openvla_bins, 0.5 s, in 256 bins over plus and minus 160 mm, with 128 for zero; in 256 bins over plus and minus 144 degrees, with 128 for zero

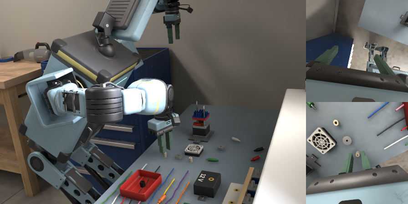R 46 168 1219, 8 94 33, -74 28 -61, 24. L 105 -311 1647, 9 94 33, -33 34 -88, 110. Base. Camera 599, -9 -94 -33

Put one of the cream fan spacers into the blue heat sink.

130 142 132 128 128 128 55 128 128 128 128 128 128 255 128 128 128
